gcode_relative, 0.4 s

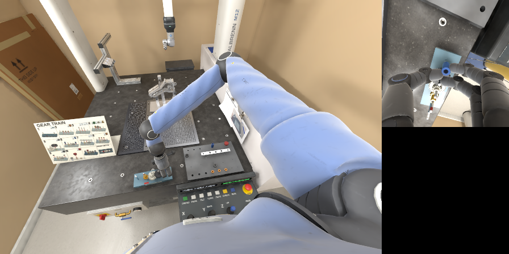R 510 31 79, 0 0 -100, -98 -19 0, 2, tips 0 -15 158, 15 17 160, -15 1 156. Base. Camera 132 -26 873, 63 -19 -75, -28 -96 0

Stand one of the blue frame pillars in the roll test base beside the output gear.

G91 G1 X0.4 Y0.0 Z-35.2 A0.0 B0.0 C0.0 S0.0
M100 (thumb) 0.0 -2.1 1.4
M100 (index) 0.0 0.4 0.2
